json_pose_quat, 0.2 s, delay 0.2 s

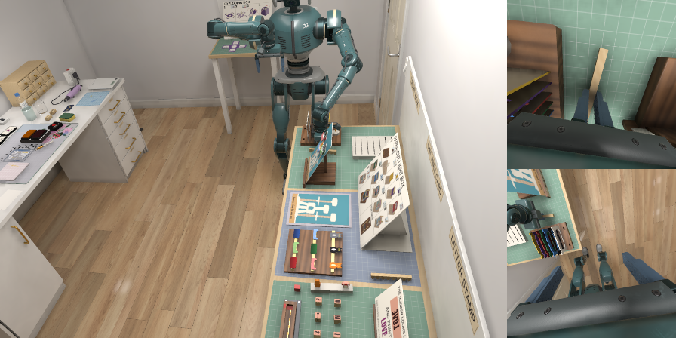R 407 -88 407, 0 0 -100, 0 -100 0, 110. L 558 156 29, -1 0 -100, 99 -14 -1, 11. Base. Camera 2141 245 1283, -73 -22 -65, -17 98 -13
{"right": {"position": [0.407, -0.088, 0.407], "rotation": [0.000, -1.000, 0.000, 0.000], "gripper": 0.110}, "left": {"position": [0.558, 0.156, 0.029], "rotation": [0.003, -0.754, -0.657, 0.004], "gripper": 0.011}, "base": [0.000, 0.000, 0.000]}

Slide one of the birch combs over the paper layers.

{"left": {"position": [0.557, 0.155, 0.086], "rotation": [0.002, -0.753, -0.658, 0.004], "gripper": 0.008}}
